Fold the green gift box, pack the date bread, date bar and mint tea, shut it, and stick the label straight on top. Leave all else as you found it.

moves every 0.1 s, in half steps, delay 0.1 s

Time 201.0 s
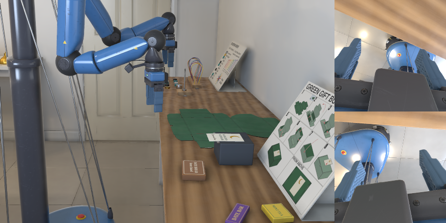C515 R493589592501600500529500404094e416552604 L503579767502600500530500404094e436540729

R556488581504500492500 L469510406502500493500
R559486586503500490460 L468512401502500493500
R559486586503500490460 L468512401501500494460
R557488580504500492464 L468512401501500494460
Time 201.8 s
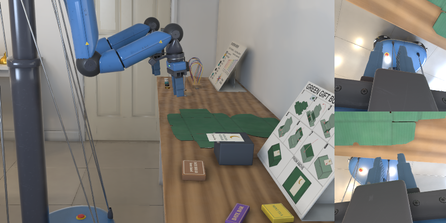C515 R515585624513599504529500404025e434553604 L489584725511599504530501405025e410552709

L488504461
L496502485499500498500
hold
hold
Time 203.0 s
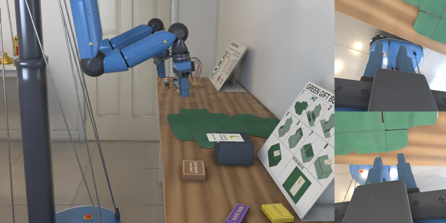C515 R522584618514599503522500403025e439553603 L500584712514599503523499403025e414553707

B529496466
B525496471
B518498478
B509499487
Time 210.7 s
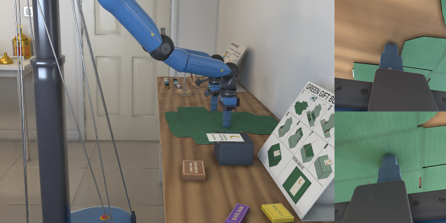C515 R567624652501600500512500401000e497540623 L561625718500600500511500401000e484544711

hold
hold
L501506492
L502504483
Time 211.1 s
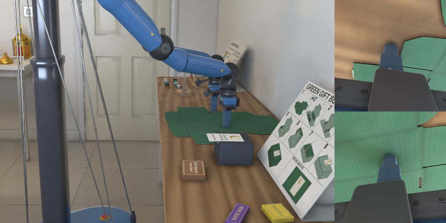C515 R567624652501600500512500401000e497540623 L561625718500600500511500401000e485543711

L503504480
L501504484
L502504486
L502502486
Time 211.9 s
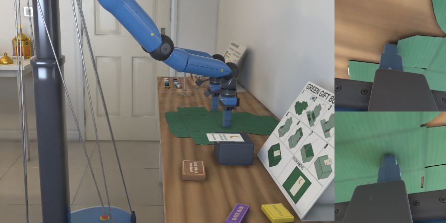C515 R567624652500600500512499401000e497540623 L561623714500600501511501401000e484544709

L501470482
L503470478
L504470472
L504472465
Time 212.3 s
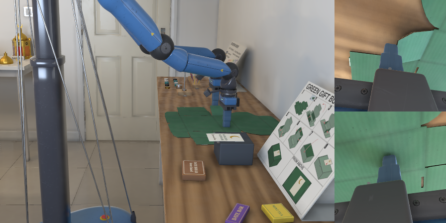C515 R567624652500600499512499401000e497539623 L561616712500600501511501401000e483545708

L505476454
L506482445
L507490440
L511490442498500501500
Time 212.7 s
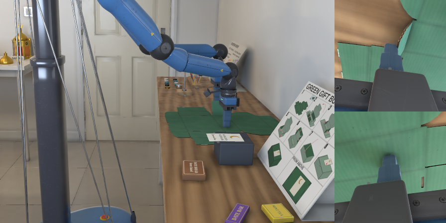C515 R567624652500600500512499401000e497539623 L562610702500600500511500401000e483545705

L508502441500500503500
R499506496 L510514443500500503500
R503494470 L507528450
R507480440 L506536458498500501500
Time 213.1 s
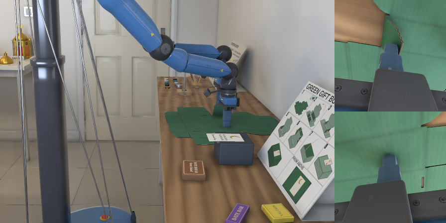C515 R567624651500600500512500401000e497540623 L564612689498600500511501401000e486542699

R513478418 L504542469
R514486405 L501542482498500501500
R513496400 L500532493
R514504405 L500518500
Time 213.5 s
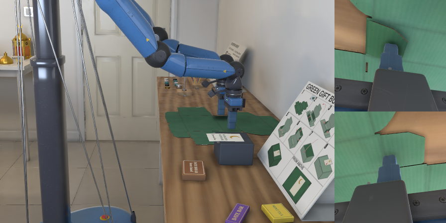C515 R569620632501600500512500401000e494545614 L565621683497600500511500401000e491537696

R513510420498502501500 L500512503
R508516441 L498510501
R506510468500500500500 L500512503
hold
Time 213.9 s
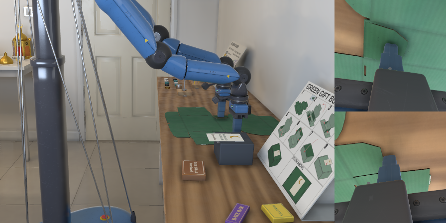C515 R571623617500600500511500401000e495545606 L565622683498600499511499401000e492535696

R503502500 L498512504
hold
hold
hold
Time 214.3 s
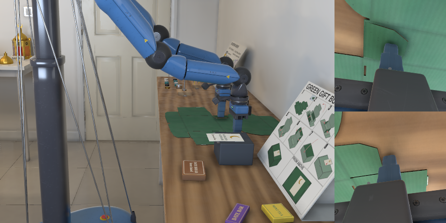C515 R571623616500600500511500401000e495545606 L565622683498600499511499401000e493535696

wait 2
R506502501
hold
R504502502
hold
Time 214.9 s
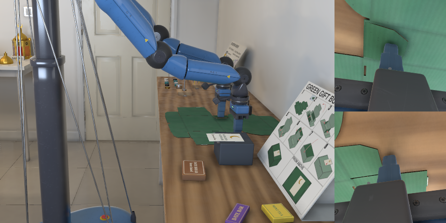C515 R572623616500600500511500401000e495544606 L565622683498600499511499401000e493535696

hold
R503506500
R501512502
R501512502
R501510504
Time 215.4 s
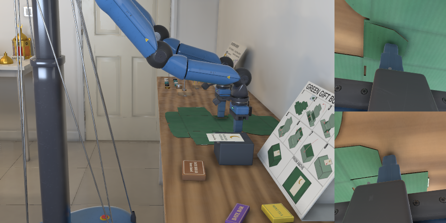C515 R572624616500600500511500401000e496544606 L565622683498600499511499401000e493535696

R502506509
R501504514
R499504516
R501504514
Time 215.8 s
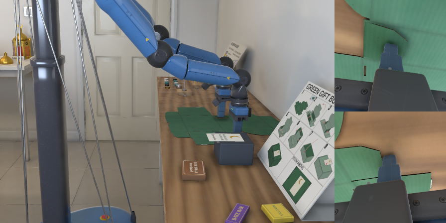C515 R572625617500600500511500401000e496544607 L565622683498600499511499401000e493535696

R501504514
R500504517
R500498517 L498512501
R500490517
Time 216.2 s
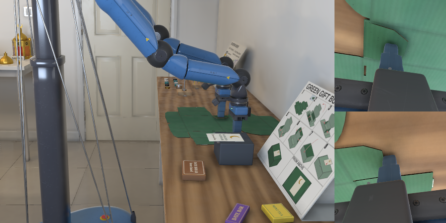C515 R572625618500600499511499401000e496544607 L565622684498600500511500401000e493535696

R500482517
R499476518503500500500
R498472521
R498470527
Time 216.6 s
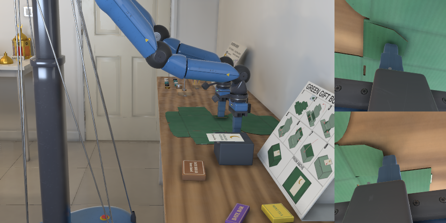C515 R572621620500600498511498401000e495545608 L565622684498600500511500401000e493535696

R498470534
R497472540
R496478548
R495484556
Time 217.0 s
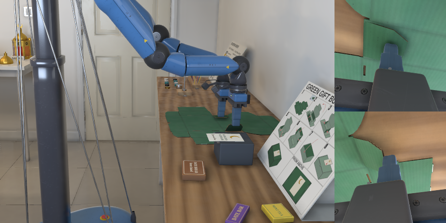C515 R571614623500600498511498401000e493545610 L565622684498600500511500401000e493535696

R494492562
R497492560501500502500
R496504558
R496514558501500502500
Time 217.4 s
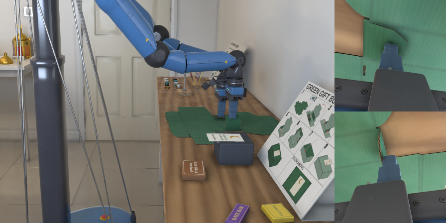C515 R569610637500600499511499401000e494544615 L565622684498600500511500401000e493535696

R497526552
R498536544501500502500
R499544528
R500544517501500502500
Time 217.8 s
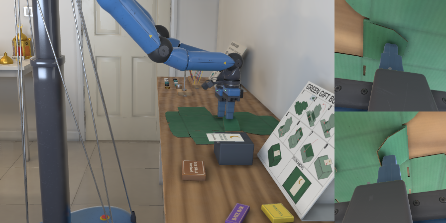C515 R568615648499600499511500401000e496541621 L565622684498600500511500401000e493535696

R501534504
R502522499501500502500
R503514498
R505508496 L496510498
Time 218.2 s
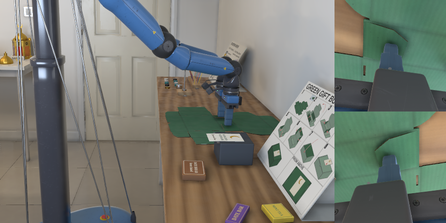C515 R568622650497600500511500401000e500537623 L565622684498600500511500401000e493535696

R504494492498500501500 L497494502
R504478482 L495476514501502504500
R505460466500500503500 L497456532501502504500
R504450452 L493448548500500503500
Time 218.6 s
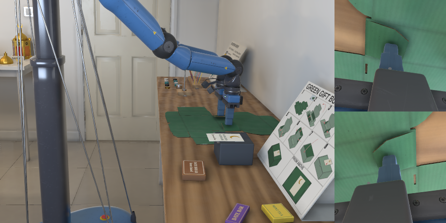C515 R569620649497600500511500401000e499538621 L565620685497600500511500401000e491538697

R505460436 L490462563500500503500
R504474429498500501510 L488476571500500503510
R505468446498500504500 L494468555500500503500
R504458475498500504540 L499456526500500503540
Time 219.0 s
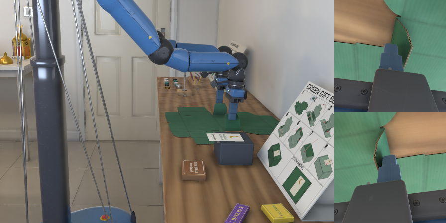C515 R570611636496600500511500401000e496542615 L563612698495600499511500401000e487542703

R501466514500500503500 L504466485
R494484539 L504484459501500502500
R496494531 L502494469
R498498511 L500498490
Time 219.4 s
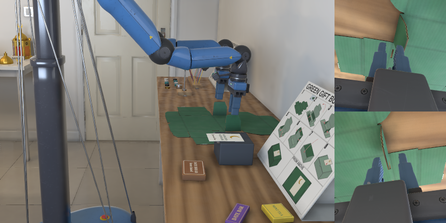C515 R570605637493600499511500401036e497542615 L563605697494600499511500401023e487541702

hold
hold
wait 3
L499498498
R497498500
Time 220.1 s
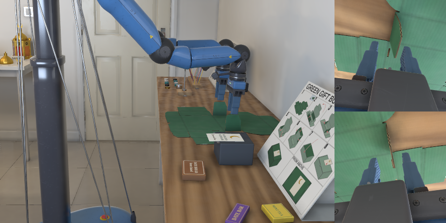C515 R570605638493600499511500401040e497541616 L563605696493600499511500401040e488541702

hold
L498500501
R499500498
hold
R500504500 L500504500
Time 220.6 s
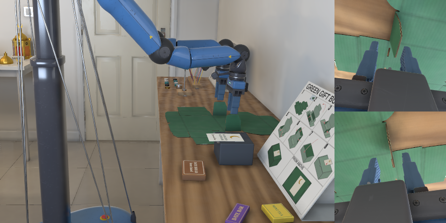C515 R569604638493600499511500401040e497542616 L563605696493600499511500401040e487541702

R503530500 L502528499
R506556501 L504554499
R507568502 L507568500498500501500
R507564502 L507564500
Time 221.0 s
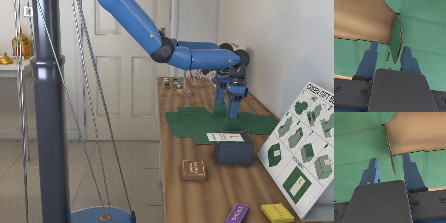C515 R570609638493600499511500401040e498540616 L563609696493600499511500401040e489540702

R504538502500500500500 L504538499
R500510500
hold
R497498500500500500460 L497498500502500499460
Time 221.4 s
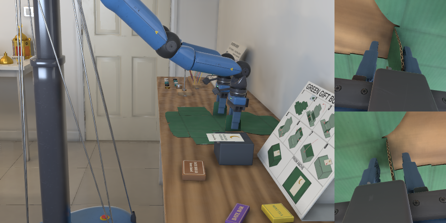C515 R571620639493600499511500401040e502536617 L565620696493600499511500401040e493535701

hold
hold
hold
hold
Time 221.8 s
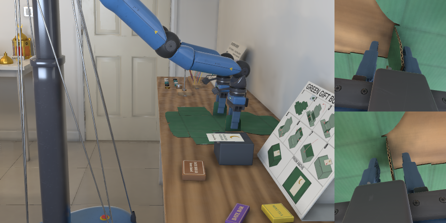C515 R571620638493600499511500401039e502536617 L564620696493600499511500401038e493536701

L500498500
hold
hold
hold
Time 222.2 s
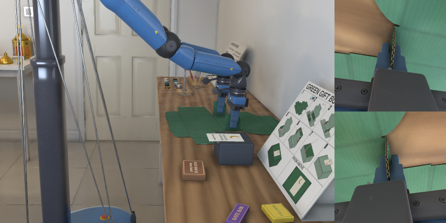C515 R571620638493600499511500401006e502536617 L565620696493600499511500401006e493536701

hold
R499498498502500486500 L497498500500500487500
R496494498502500473500 L496494501502500473500
R489492498504500462500 L487492500504500462500
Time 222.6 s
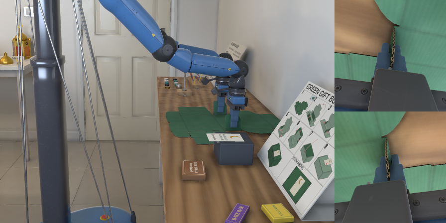C515 R571620638499600500511500401006e499540616 L565620696500600500511500401006e490539701

R486492498505500454500 L487490500505500454500
R483492498506500448500 L484490499507500450500
R486492498505500446500 L484492499506500445500
R486494498505500444500 L484494499506500445500
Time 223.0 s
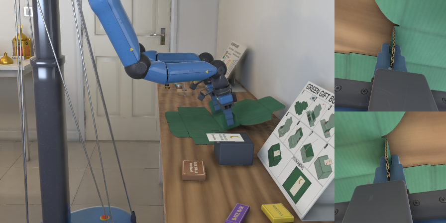C515 R568617638534594504511500401006e476555611 L562617695534594504511500401006e466555702

R485496496505500444500 L484496499506500445500
R485498496505500446500 L484498499506500448500
R485500496504500449500 L486500501506500451500
R486500498504500455500 L486502501505500456500
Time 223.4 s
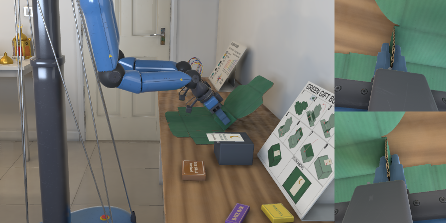C515 R565615638569572507511500401006e453563604 L559615695569572507511499401006e442562704

R488502497504500462500 L488502501504498462500
R492504499502500473500 L493504500504498475500
R496504498500500487500 L496504501500500487500
R503504500498500507500 L502504503499500506500
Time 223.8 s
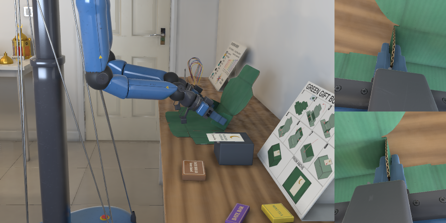C515 R562615637584553509511500401006e443564600 L556615695584553509511500401006e431564705

R510504500496502525500 L508504504498498524500
R516506501496502541500 L515506504496498541500
R518508501494500552500 L518508504495500554500
R520512500493500558500 L520512503494500559500
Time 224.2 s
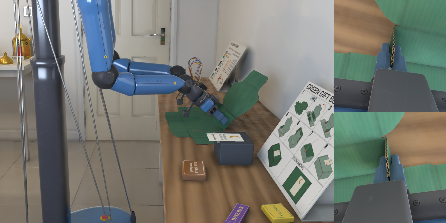C515 R564615638574567508510500401006e448563602 L558615695574567508511500401006e437563704

R520514500493500558500 L520512503494500559500
R516514501494500552500 L515514504494500552500
R513512500495500544524 L511512502495500544524
R507510500496500525500 L506508501496498525500
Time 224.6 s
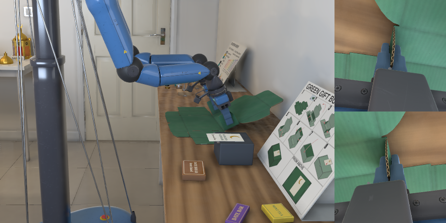C515 R568617638536593504511500401006e469558609 L562617695536593503510499401006e459558702

L503504500500498507500
L498502501502500499500
hold
L502498499
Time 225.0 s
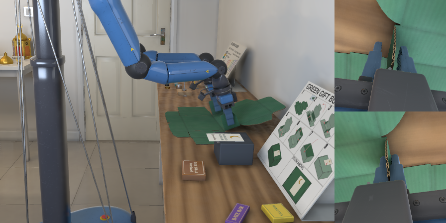C515 R569617638528596503511500401006e476555611 L562618696528596503511500401029e466555702

R500504500
hold
R498496501500500500500 L497498500500500500500
R477490500499500506500 L474492499499500506500
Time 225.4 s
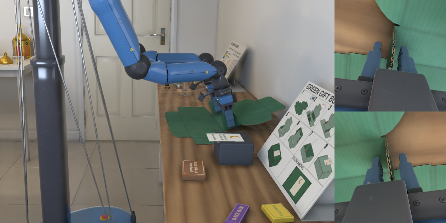C515 R568618638529596503511500401030e476555611 L562618695529596503511500401030e466555702

R452484496499500508500 L446484498498500511500
R428482494498500511500 L423478500498500511500
R412480496500500513470 L405478506498500511470
R406482498500500513500 L397484512500500513500
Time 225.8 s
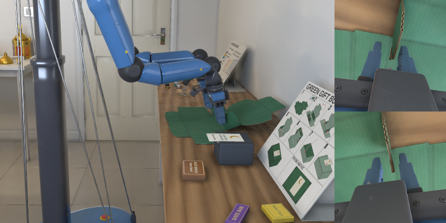C515 R556614637522598502511500401030e470558609 L549614696522598502511500401030e459558703

R403488500498500514500 L396492521500500513500
R402498506498500514500 L400504530498500514500
R404508509498502514500 L404514539498500514500
R411522514498502514500 L414526545498500514500
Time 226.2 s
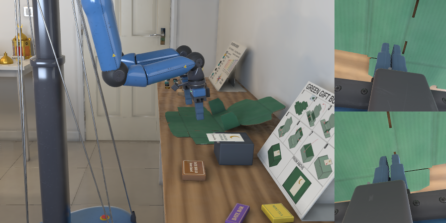C515 R535613638512599501511500401001e456562606 L527613701512599501511499401000e442563705

R419534518500500513500 L424536549501500514500
R440538517500500513500 L444538545501500514500
R461536514500500513500 L462536536500500513500
R482524509499500508500 L480524520499500508500
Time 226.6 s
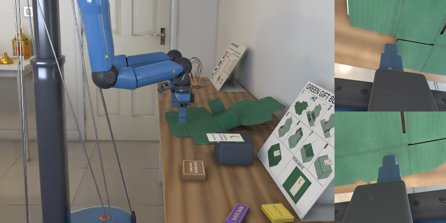C515 R519620642503600500510500401000e448563603 L512620711502600500510500401000e431564706

R495510504
hold
hold
R499504498 L499506498
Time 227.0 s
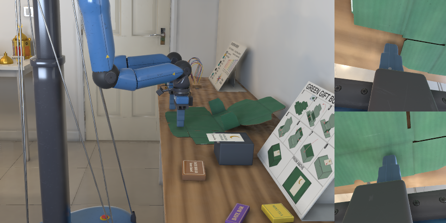C515 R518622643500600500510500401000e448563603 L510623713500600500510500401000e431564706

R497510500 L500512497
R497510500 L501510494
R500508500 L502508493
R502508499 L501504492
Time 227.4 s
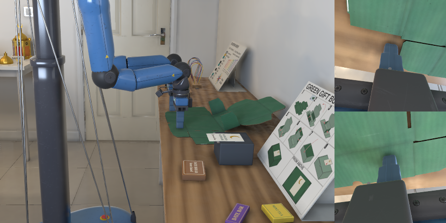C515 R517624642500600500510500401000e448563603 L510625712500600500511500401000e431564706

R500506500 L500500487
R500506500 L500502487
L502502489
L502502489
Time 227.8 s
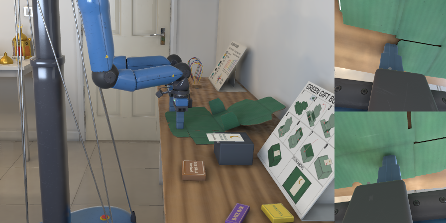C515 R517624642500600500510500401000e448563603 L510625710500600500511500401000e431564706

L503500488
L502494486
L502488486
L502480489
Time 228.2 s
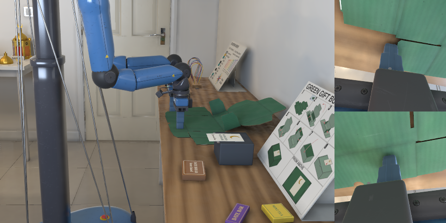C515 R517624642500600499510499401000e448563603 L510624709500600501511501401000e431564706

L503474488
L504468485
L504466479
L504468472
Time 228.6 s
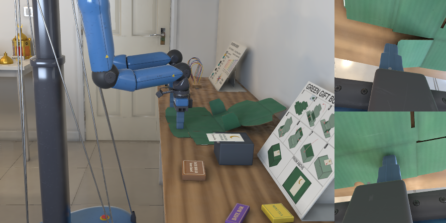C515 R517624642500600499510499401000e448563603 L511618707500600501511501401000e431564706

L505470466
L505474456
L506478448499502498500
L508486441499502488500
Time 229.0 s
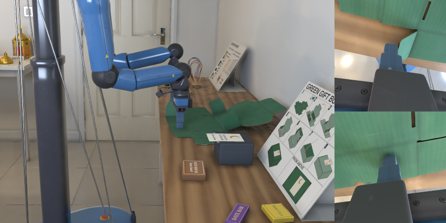C515 R517624642500600499510499401000e448563603 L511611699500600501511501401000e433564706

L509488438500500480500
L507498440501500474500
R501504494 L507510442501500474500
R504492475 L507522450501500474500
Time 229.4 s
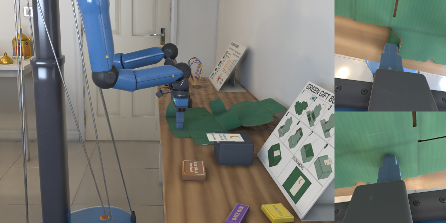C515 R517624642500600500510500401000e448563603 L513609688513599502510501401000e429564706

R506478448 L505534456502500476500
R509478426 L503540470502500476500
R508486411 L502540483502500476500
R509496408 L498530494501502484500
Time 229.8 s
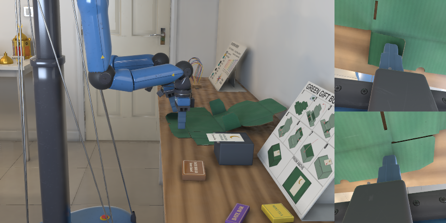C515 R519621630500600500510500401000e445564601 L514617678533594504511500401000e422564708

R510502413 L498520501
R508512427 L500514503
R506516445 L501510502
R504512469 L500508500
